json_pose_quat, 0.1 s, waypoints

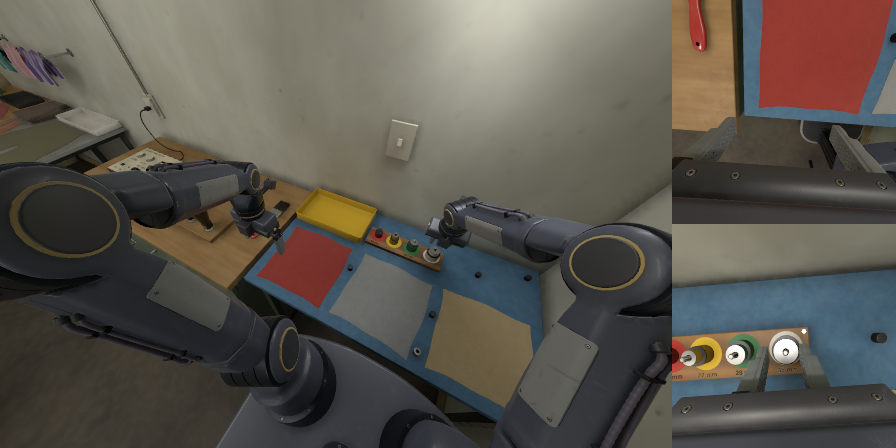R 591 -58 939, 33 0 -94, 1 -100 0, 35. L 282 396 1026, 0 0 -100, 0 -100 0, 110. Base. Camera 41 38 1541, 58 31 -76, 47 -88 0
{"right": {"position": [0.591, -0.058, 0.939], "rotation": [0.001, -0.986, -0.004, -0.169], "gripper": 0.035}, "left": {"position": [0.282, 0.396, 1.026], "rotation": [0.001, 1.000, 0.000, -0.001], "gripper": 0.110}, "base": [0.000, 0.000, 0.000]}

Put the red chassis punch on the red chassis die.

{"right": {"position": [0.592, -0.086, 0.938], "rotation": [0.001, -0.982, -0.005, -0.190]}, "left": {"position": [0.282, 0.396, 1.027], "rotation": [0.000, 1.000, 0.000, 0.000]}, "base": [0.000, 0.000, 0.001]}
